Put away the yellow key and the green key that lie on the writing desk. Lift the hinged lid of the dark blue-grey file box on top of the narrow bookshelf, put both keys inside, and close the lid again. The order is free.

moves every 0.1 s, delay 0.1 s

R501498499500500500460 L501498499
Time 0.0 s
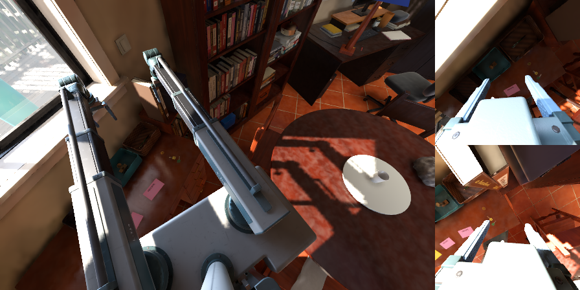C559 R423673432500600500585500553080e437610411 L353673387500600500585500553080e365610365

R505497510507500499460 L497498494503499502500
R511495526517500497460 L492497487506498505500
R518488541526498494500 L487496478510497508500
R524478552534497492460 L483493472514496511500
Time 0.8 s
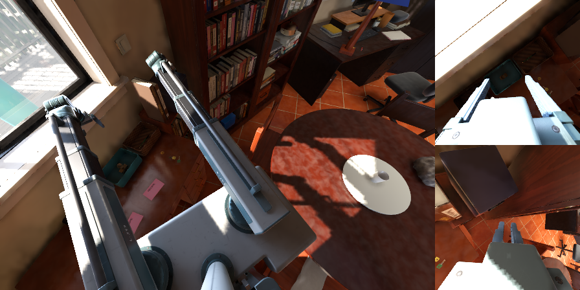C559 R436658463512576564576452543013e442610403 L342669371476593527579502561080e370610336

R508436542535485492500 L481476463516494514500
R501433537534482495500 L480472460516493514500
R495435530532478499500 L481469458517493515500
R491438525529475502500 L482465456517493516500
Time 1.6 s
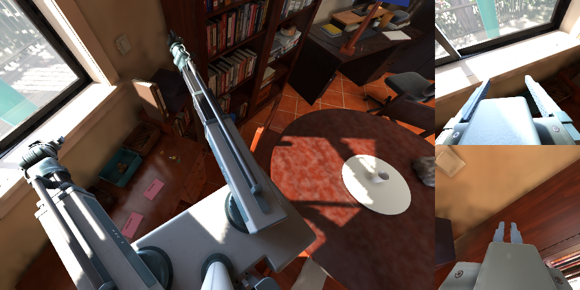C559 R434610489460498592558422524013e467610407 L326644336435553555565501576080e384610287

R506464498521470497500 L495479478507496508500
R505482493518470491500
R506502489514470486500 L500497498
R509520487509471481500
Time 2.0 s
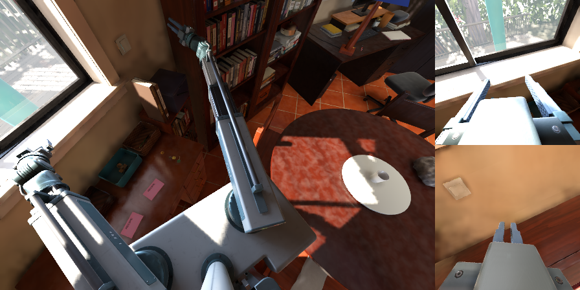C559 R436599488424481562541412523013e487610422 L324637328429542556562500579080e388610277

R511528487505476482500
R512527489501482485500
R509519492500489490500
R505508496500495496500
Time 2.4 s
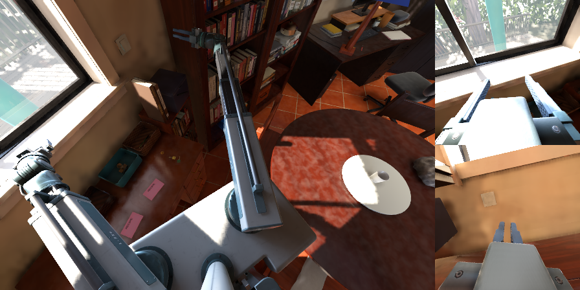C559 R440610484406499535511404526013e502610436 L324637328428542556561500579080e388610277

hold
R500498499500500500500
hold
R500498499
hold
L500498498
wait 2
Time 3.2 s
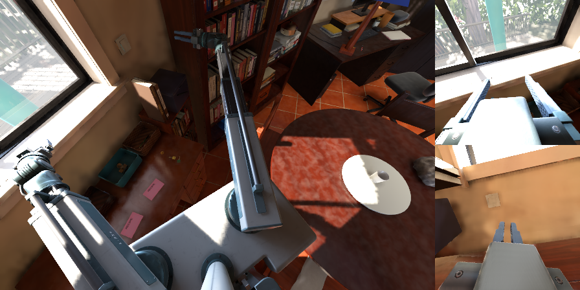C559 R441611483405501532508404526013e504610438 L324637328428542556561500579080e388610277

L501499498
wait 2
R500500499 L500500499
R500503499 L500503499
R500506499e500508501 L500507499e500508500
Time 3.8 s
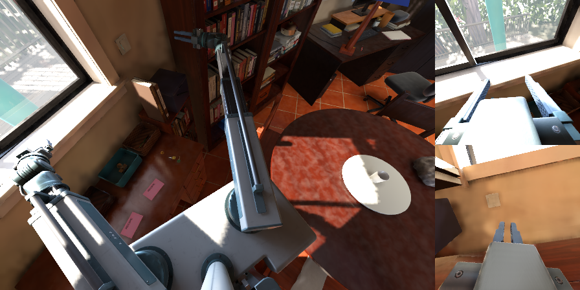C559 R441611483405501532508404526013e504610438 L324637328428542556561500579080e388610277

R501510498e500512500 L501510498e500512500
R501513498e500515500 L501513498e500515500
R501516498e500518501 L500517499e500518501
R500519499e500520501 L500520499e499520501
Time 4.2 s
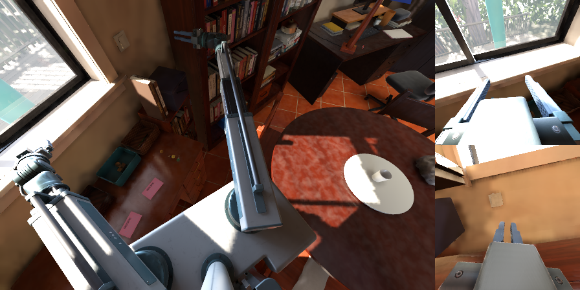C559 R441611483405501532508404526013e504609438 L324637328428542556561500579080e388609277

R500523499e500522501 L500523499e499522501
R500526499e500522501 L501526499e499522501
R501527499e500522501 L501527499e499522502
R501525499e500522501 L500525498e499522501
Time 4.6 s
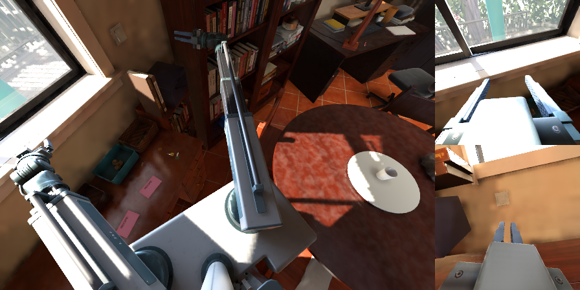C559 R441612483405502532507404527013e504609438 L324638328429543555561500579080e388609277

R500524498e500522500 L500524498e499522501
R500522498e500522500 L500523499e500522501
R500523499e500522501 L501524499e500522501
R501523499e500522501 L501524499e500522501
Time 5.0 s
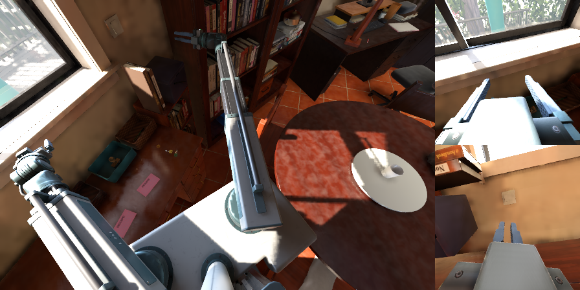C559 R441612483405502532507404527013e504609438 L324638328429544555561500579080e388609277

R501523499e500522501 L501524499e500522501
R500522498e500522500 L500523499e500522501
R500522499e500522501 L500523499e499522501
R500523499e500522501 L500524498e499522501
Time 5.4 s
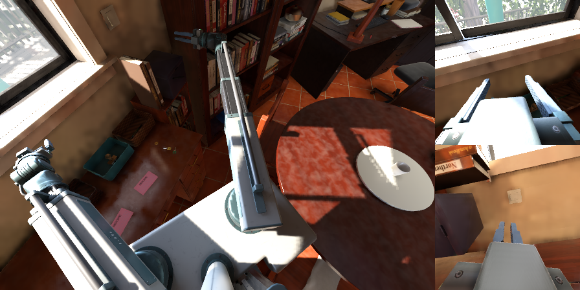C559 R441612483405502532507404527013e504609438 L324638328429544555561500579080e388609277

R501524499e500522501 L500524498e500522501
R501522498e500522500 L500523499e500522501
R500522498e500522500 L501523499e500522501
R500523499e500522501 L501524499e500522501
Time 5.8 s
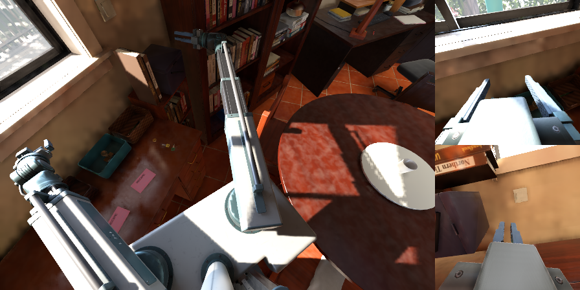C559 R441612483405502532507404527013e504609438 L324638328429543555561500579080e388609277

R500523499e500522501 L500524499e500522501
R501524499e500522501 L500524499e499522501
R501523499e500522501 L500524499e500522501
R500523499e500522501 L501524499e500522501
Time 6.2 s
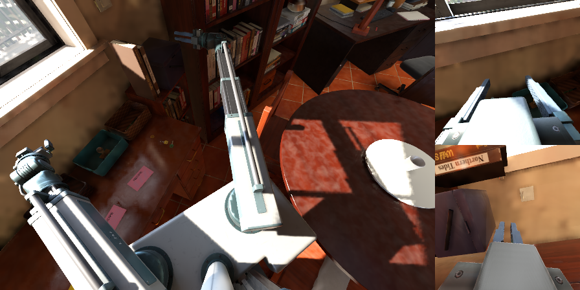C559 R441612483405502532507404527013e504609438 L324638328429544555561500579080e388609277

R500523499e500522501 L501523499e500522501
R500523499e500522501 L500523499e500522500
R501523499e500522500 L500524499e499522501
R500522499e500522500 L500523499e500522500
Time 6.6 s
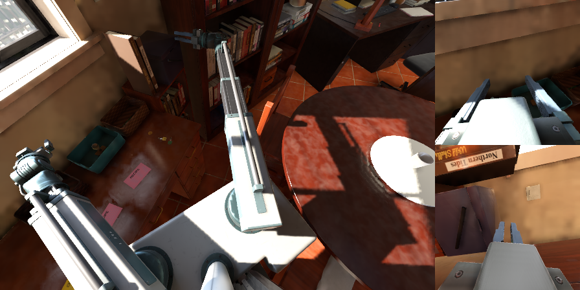C559 R441612483405502532507404527013e504609438 L324638328429544555561500579080e388609277

R500523499e500522500 L500523499e500522500
R500523498e500522500 L500523499e500522500
R501523498e500522500 L501524498e500522501
R501523499e500522501 L501524498e500522501
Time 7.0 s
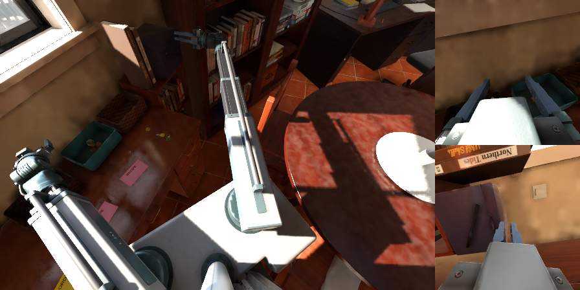C559 R441612483405502532507404527013e504609438 L324638328429544555561500579080e388609278

R500523499e500522501 L500523499e500522501
R500523499e500522501 L500524499e499522501
R500522499e500522501 L500523499e500522501
R501520499e500522501 L500521499e501522500
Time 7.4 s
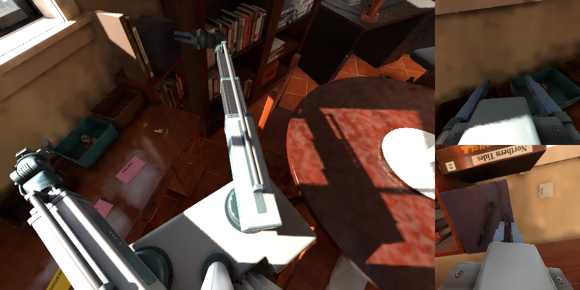C559 R441612483405502532507404527013e504609438 L324638328429544555561500579080e388609277

R501517499e500522501 L500518499e501522500
R500514499e500518501 L501514499e501518500
R500509499e500512501 L501509499e501512500
R500504499e500506501 L500505499e500506501
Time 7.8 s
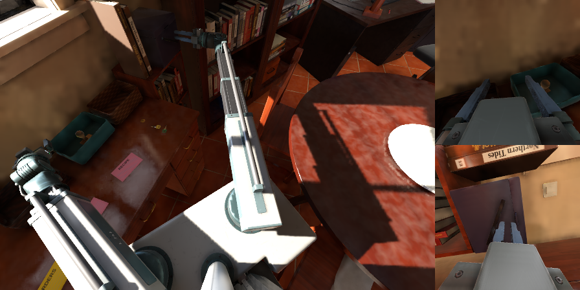C559 R441611483405501532508404526013e504610438 L324637328428542556561500579080e388610277

R500501499
hold
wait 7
R501498498
hold
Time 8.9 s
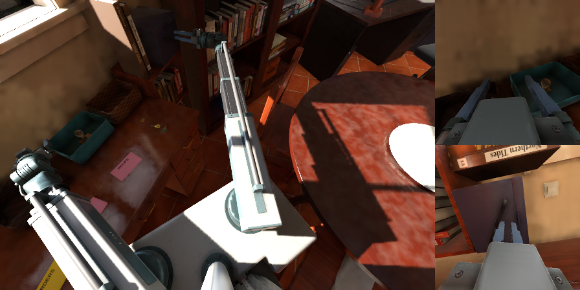C559 R441611483405501532508404526013e504610438 L324637328428542556561500579080e388610277

hold
hold
R495497502
R488496506500500501500
R483496510
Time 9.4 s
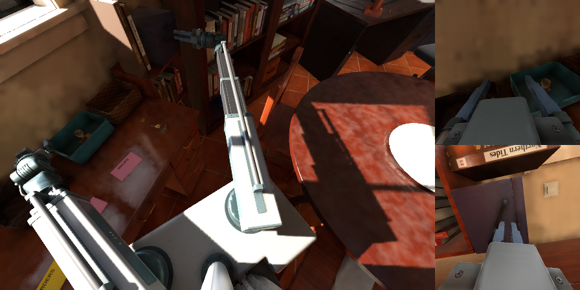C559 R439611484405500532509404526013e503610438 L324637328428542556561500579080e388610277

R482496511501501501500
R484496508501501501500
R487497504
R491498502
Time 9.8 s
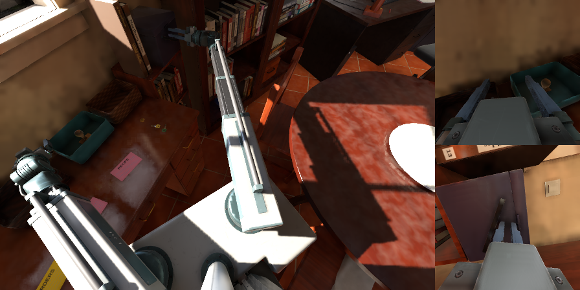C559 R432610488406499533510404526013e497610442 L324637328428542556561500579080e388610277

R494498502 L501499499
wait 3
R499498499500500500528
R499498500
hold
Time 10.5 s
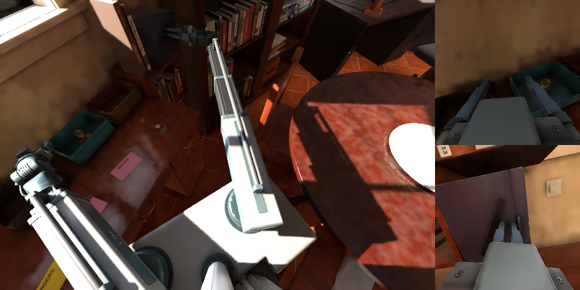C559 R430610489406499533510404526013e494610443 L324637328428542556561500579080e388610277

R498497501500500501500
hold
R498500500501500500500
R498500499
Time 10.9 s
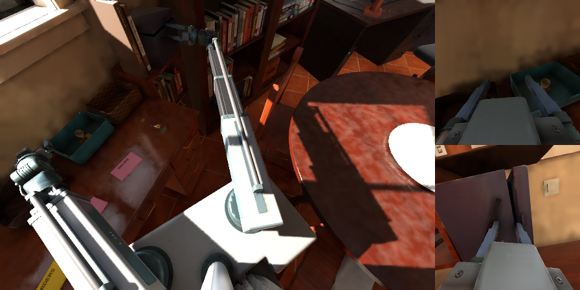C559 R430609490406497533512404526038e493610445 L324637328428542556561500579080e388610278

R498500500501500500500
R498499500
hold
hold
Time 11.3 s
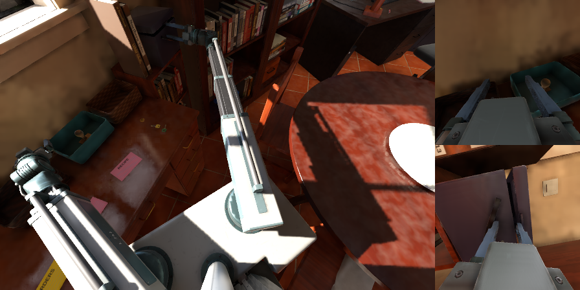C559 R430608490406496533513404525039e494610444 L324637328428542556561500579080e388610278

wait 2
R499498500501500500490
R498497501501500501490
R498495501501500502460
R499493501502500502500
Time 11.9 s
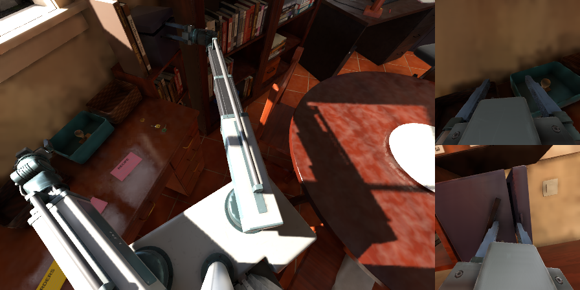C559 R429608490406496533513404525032e493610444 L324637328428542556561500579080e388610277

R500491501502500503500
R501490501501500504500
R501490501501500504500
R501491501502500503500
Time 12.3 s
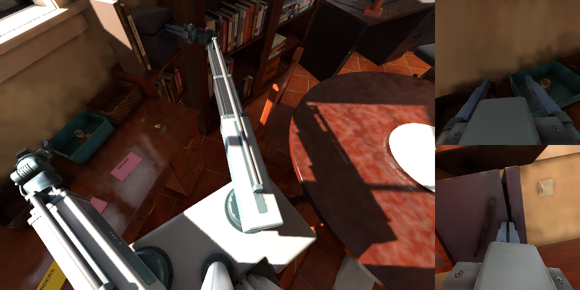C559 R429605491406491533517404523000e493610445 L324637328428542556561500579080e388610277

R501492500502500503500
R501493500503500502500
R501491498510501500500
R500490497517503498500
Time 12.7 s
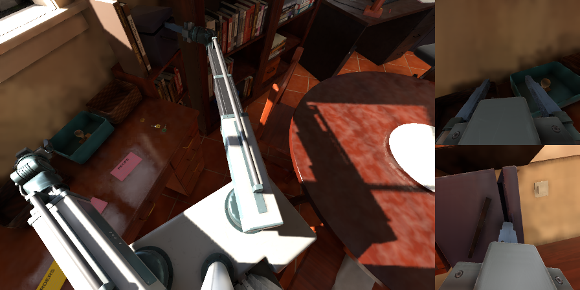C559 R429603491406487533519404519000e493610446 L324637328428542556561500579080e388610277

R496488496519503499500
R492486498517502500500
R485485502510501503500
R479485505505500505500
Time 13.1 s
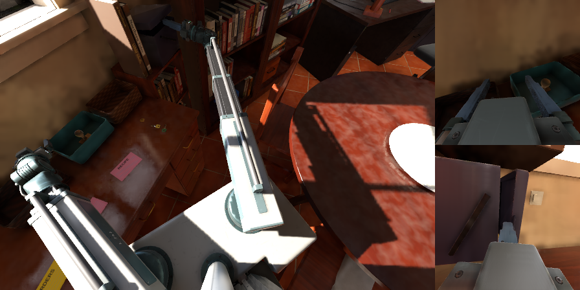C559 R427598491407480532519402494000e491610446 L324637328428542556561500579080e388610277

R473486508503500506500
R471487510502500505500
R469489507502497504500
R471493507502495503500
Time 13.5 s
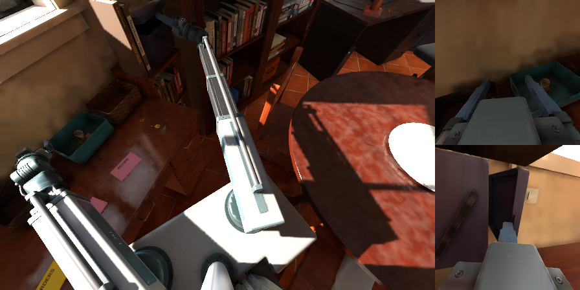C559 R418593494411472535526404490000e482610448 L324637328428542556561500579080e388610278

R488494505 L500499500
hold
R501497499 L501498499
hold
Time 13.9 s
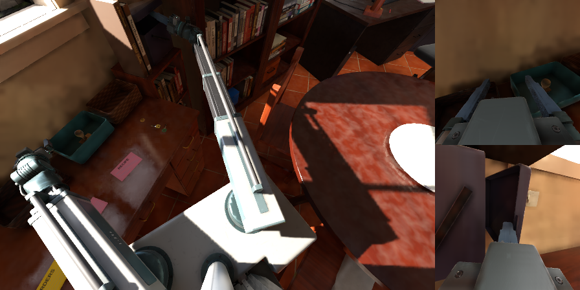C559 R413592496410470532528405489000e476610452 L324637328428542556561500579080e388610277

hold
R501494498e501496501 L500494499e500496500
R501486498e501488501 L500487499e500488501
R502477498e500481501 L501478498e501481500
R502470498e500478501 L501472498e501478500
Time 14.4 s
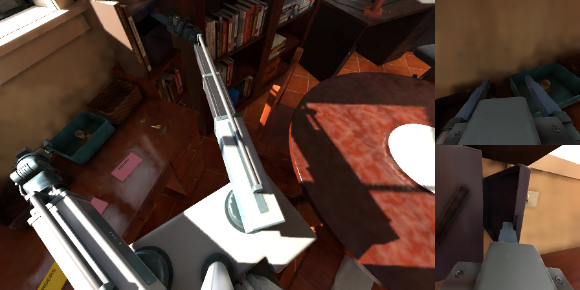C559 R413592496410470532528405490000e476610452 L324637328428542556561500579080e388610277

R502467499e499477502 L501469499e502477500
R501469499e499478502 L500470499e501478500
R501472499e499478501 L500473499e500478501
R501473498e500478501 L500474499e500478501
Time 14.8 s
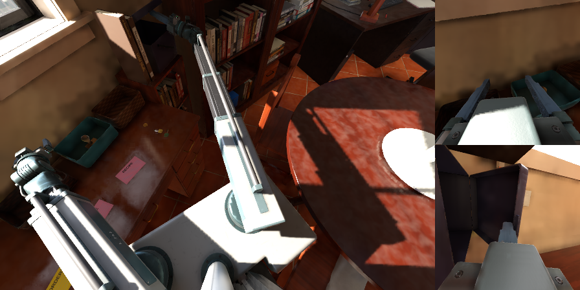C559 R413591496410468531530405489000e476609452 L324636328428541556561500579080e389609277

R501476498e501478501 L501478499e499478502
R501484499e501483501 L501485499e499483502
R501492499
hold
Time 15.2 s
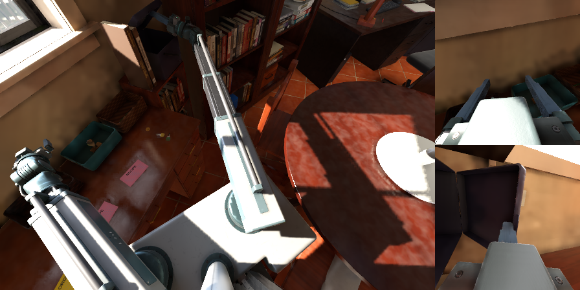C559 R413592496410470532528405490000e476610452 L324637328428542556561500579080e388610277

R501498499
hold
hold
R489496499500500501500
R477493499500500502500
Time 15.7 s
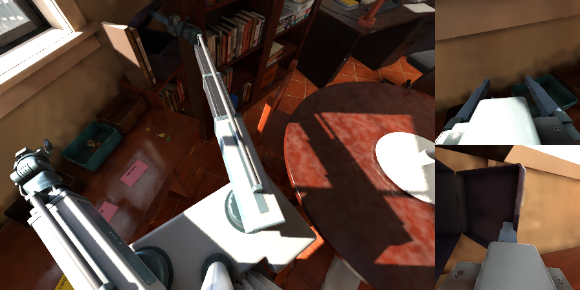C559 R413592496410470532528405490000e477610452 L324637328428542556561500579080e388610277

R465490497501500504500
R459488494502500505500
R455489490502500504500
R455492488501500503500
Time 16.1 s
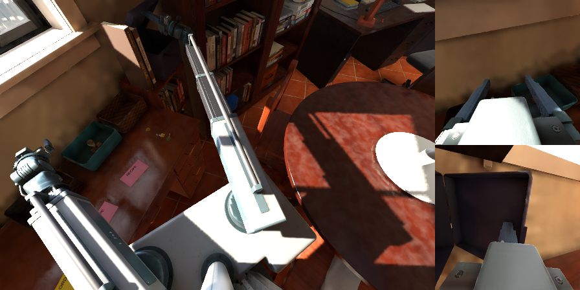C559 R400589495412465531533406488000e464610452 L324637328428542556561500579080e388610277

R456496486500500501500
R457500486500500499500
R459504489499500497500
R465507495499500496500
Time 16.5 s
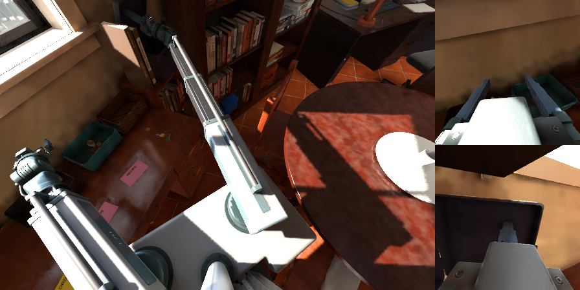C559 R381588490412464531534407488000e447610448 L324637328428542556561500579080e388610277

R475507500499500496500
R485505503499500497500
R494502502
R499499500
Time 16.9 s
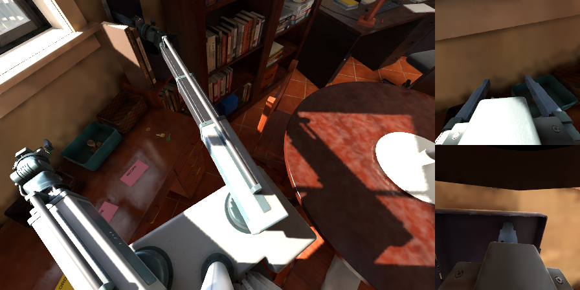C559 R369591489410469532529405489000e437610447 L324637328428542556561500579080e388610277

hold
hold
hold
hold
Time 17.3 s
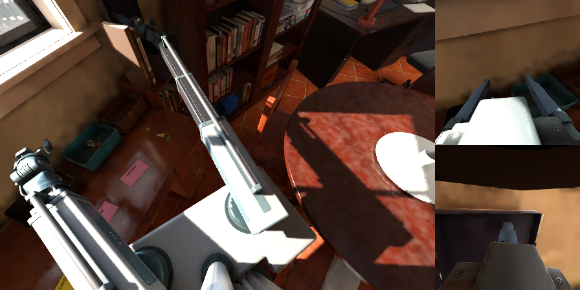C559 R368592490410469532529405490000e437610448 L324637328428542556561500579080e388610277

hold
hold
hold
hold
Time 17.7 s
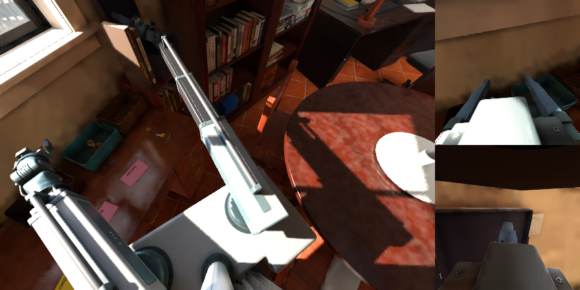C559 R368592490410469532529405490000e437610448 L324637328428542556561500579080e388610277

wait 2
R505498500500501500500
R510498500500503500500
R516498500499505500500
R523498500499508501500
R539499499498515500500
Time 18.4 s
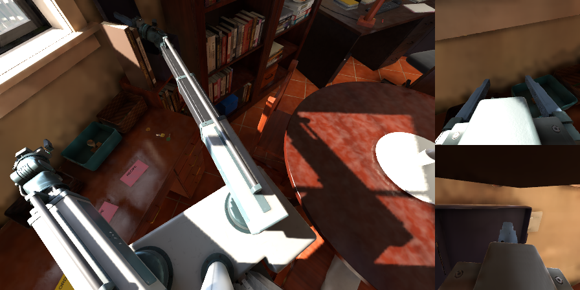C559 R372592490412470535528405489000e439610445 L324637328428542556561500579080e388610277

R554501496497521500500
R560506490496522498500
R558512486494522496500
R554518480492522494500
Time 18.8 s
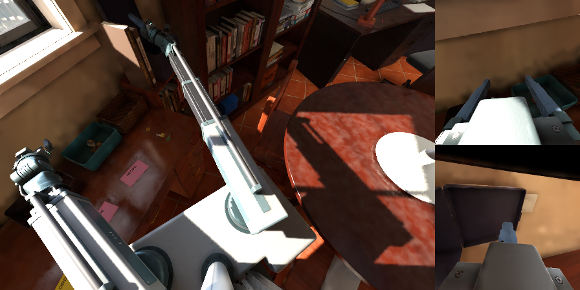C559 R389593489422471555525404486000e451610429 L324637328428542556561500579080e388610277

R550523475491521493500
R548528471490520491500
R542529471490518490540
R528522478492512493540
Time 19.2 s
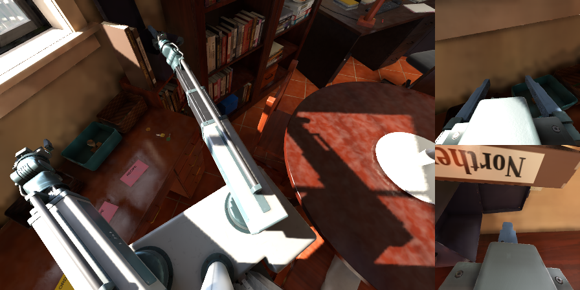C559 R414603479443489582510401493000e461610405 L324637328428542556561500579080e388610277

R514512488495507496540
R507507494497505498540
R506507493497504498529
R506507491497503498500
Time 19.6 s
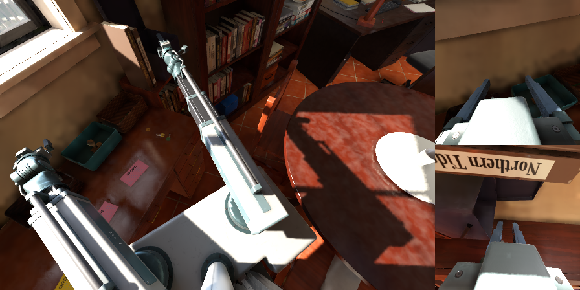C559 R422610473454499589502400501021e463610395 L324637328428542556561500579080e388610277

R506507491497503498500
R507507492497503497500
R507507492497503498500
R507506492497503498500
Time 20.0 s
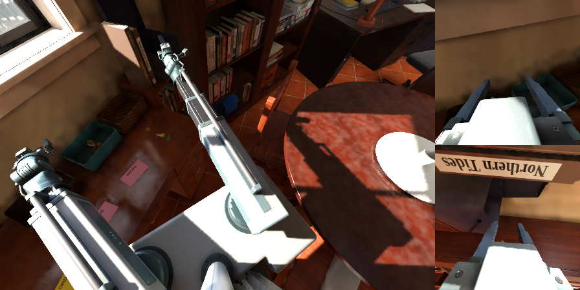C559 R425614470460506591498400506042e463610390 L324637328428542556561500579080e388610277

R507507491497504498500
R511520482491509496500
R514535470484514494500
R512544461479515494500
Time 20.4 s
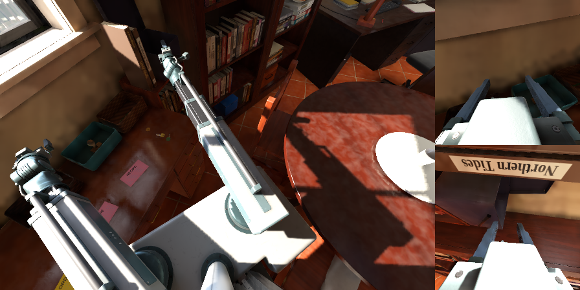C559 R429620465467515593495401514042e462610385 L324637328428542556561500579080e388610277

R507548458477514496500
R501548458475511498500
R497548457474509499500
R494546455474508500500
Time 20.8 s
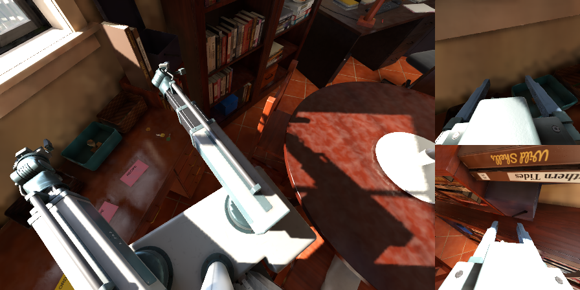C559 R432639448487546588495411546042e454610373 L324637328428542556561500579080e388610277

R490543453474507501500
R488540450473505501500
R488537448473504501500
R488532445472503500500
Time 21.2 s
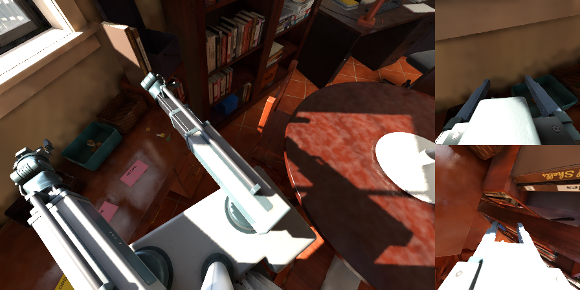C559 R428658428495576565501435576042e447610368 L324637328428542556561500579080e388610277

R487528443472503499500
R487522440472502499500
R487516439472501499500
R489509446475500499500
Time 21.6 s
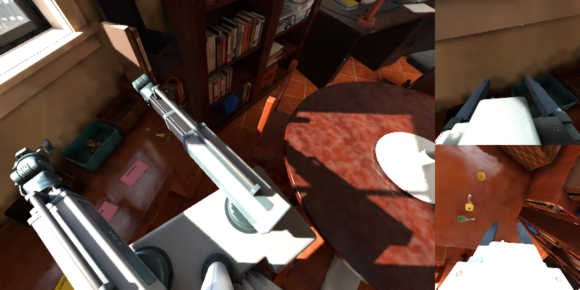C559 R423669407498594534504466594042e441610366 L324637328428542556561500579080e388610277

R491504457480500499500
R495501474487500499500
R499499490
hold
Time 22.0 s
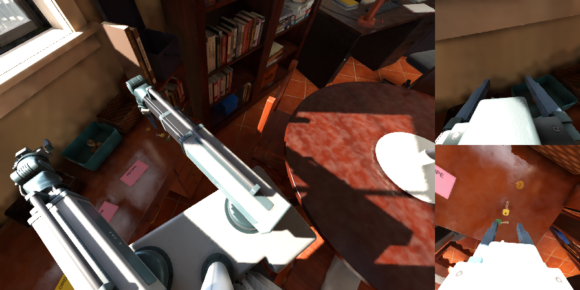C559 R418673385500600501504499600042e436610366 L324637328428542556561500579080e388610277

hold
hold
hold
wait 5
R501503499e500504500 L501503499e500504500
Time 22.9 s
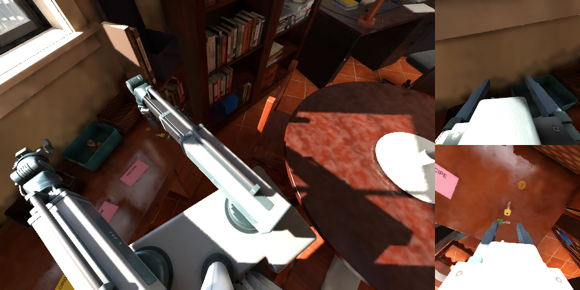C559 R418673384500600500504500600042e436610367 L324637328428542556561500579080e388610277

R501510499e500512500 L501510499e500512500
R501518500e500518500 L501518500e500518501
R501525500e500522500 L501524500e499522501
R501528500e500523500 L501527499e499523501
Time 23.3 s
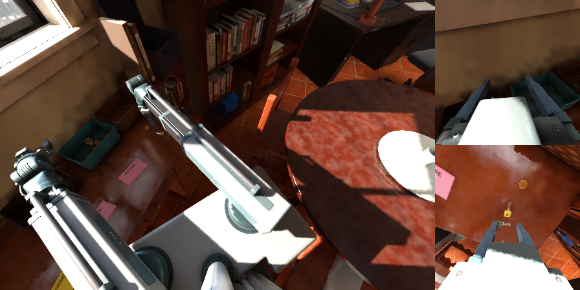C559 R418673384500600500504500600042e436609367 L324637328429542556561500579080e388609277

R500528499e500522500 L501527499e499522501
R500527499e500522500 L501524499e499522501
R501527499e500522500 L501523499e500522501
R501527499e500522500 L501523499e500522500
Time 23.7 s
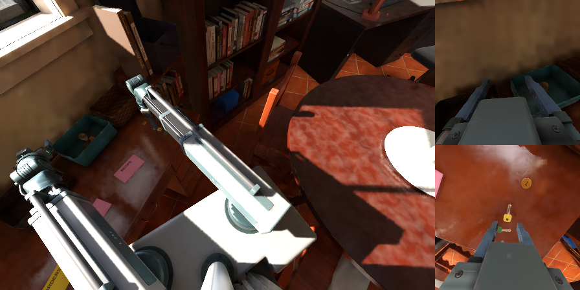C559 R418673384500600500504500600042e436609367 L324638328429544555561500579080e388609278

R501525500e500522500 L501521500e500522500
R501519500e500521500 L500516500e501521500
R501510499e500512500 Le501512499
L501500499
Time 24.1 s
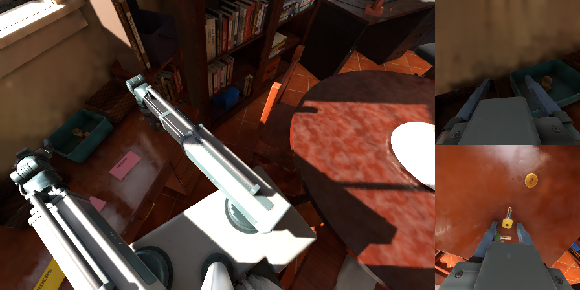C559 R418673384500600500504500600042e436610367 L324637328429543556561500579080e388610278

hold
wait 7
R500499500
hold
hold
